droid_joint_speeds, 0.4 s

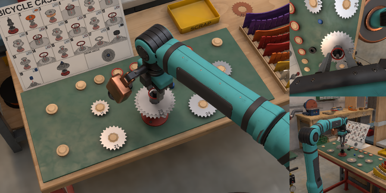R joints -30 -10 105 0 85 -83, 485 242 142, 0 0 -100, -92 -39 0, 41. Camera -157 408 1143, 53 -11 -84, -24 -97 -2

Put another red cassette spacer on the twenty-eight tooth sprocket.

[0.00, 0.00, 0.02, 0.00, -0.02, 0.00, 0.72]
